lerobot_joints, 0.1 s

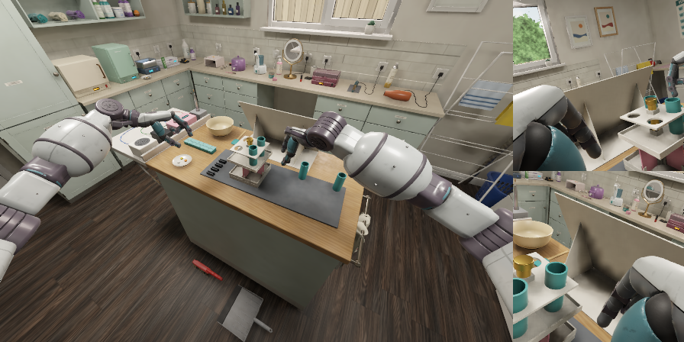R joints 63 45 -54 111 39 -69 67, 726 -110 183, 11 32 -94, 99 -8 9, 32, tips 21 21 153, 22 94 155, 9 54 93. L joints 66 47 -43 65 121 -68 -48, 802 311 213, -4 -56 -83, -60 68 -43, 27, tips 21 -25 153, 23 -91 155, 8 -54 93. Torso joints 553. Base. Head 0 43. Camera 132 0 649, 73 0 -68, 0 -100 0
{"right_j1.pos": 62.5, "right_j2.pos": 44.6, "right_j3.pos": -54.1, "right_j4.pos": 111.4, "right_j5.pos": 39.3, "right_j6.pos": -69.2, "right_j7.pos": 67.2, "right_grip.pos": 27, "right_thumb_x.pos": 21.2, "right_thumb_y.pos": 21.4, "right_thumb_z.pos": 152.9, "right_index_x.pos": 21.8, "right_index_y.pos": 94.0, "right_index_z.pos": 154.9, "right_middle_x.pos": 8.7, "right_middle_y.pos": 54.1, "right_middle_z.pos": 92.6, "left_j1.pos": 65.9, "left_j2.pos": 46.6, "left_j3.pos": -42.9, "left_j4.pos": 64.9, "left_j5.pos": 121.0, "left_j6.pos": -68.3, "left_j7.pos": -47.5, "left_grip.pos": 23, "left_thumb_x.pos": 21.3, "left_thumb_y.pos": -24.8, "left_thumb_z.pos": 153.4, "left_index_x.pos": 22.6, "left_index_y.pos": -90.7, "left_index_z.pos": 155.3, "left_middle_x.pos": 8.2, "left_middle_y.pos": -54.0, "left_middle_z.pos": 92.5, "t1.pos": 553.2, "forward.pos": 0.0, "left.pos": 0.0, "turn_left.pos": 0.0, "pan.pos": 0.1, "tilt.pos": 43.0}

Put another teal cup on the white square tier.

{"right_j1.pos": 65.1, "right_j2.pos": 47.6, "right_j3.pos": -56.7, "right_j4.pos": 108.4, "right_j5.pos": 45.2, "right_j6.pos": -66.7, "right_j7.pos": 55.3, "right_grip.pos": 27, "right_thumb_x.pos": 21.3, "right_thumb_y.pos": 21.4, "right_thumb_z.pos": 152.9, "right_index_x.pos": 21.8, "right_index_y.pos": 93.9, "right_index_z.pos": 154.9, "right_middle_x.pos": 8.7, "right_middle_y.pos": 54.1, "right_middle_z.pos": 92.8, "left_j1.pos": 65.9, "left_j2.pos": 46.5, "left_j3.pos": -42.9, "left_j4.pos": 64.7, "left_j5.pos": 121.0, "left_j6.pos": -68.4, "left_j7.pos": -47.6, "left_grip.pos": 23, "left_thumb_x.pos": 21.4, "left_thumb_y.pos": -24.7, "left_thumb_z.pos": 153.4, "left_index_x.pos": 22.5, "left_index_y.pos": -90.7, "left_index_z.pos": 155.3, "left_middle_x.pos": 8.1, "left_middle_y.pos": -54.2, "left_middle_z.pos": 91.9, "t1.pos": 553.7, "forward.pos": 0.1, "left.pos": 0.0, "turn_left.pos": 0.0, "pan.pos": 0.2, "tilt.pos": 43.0}
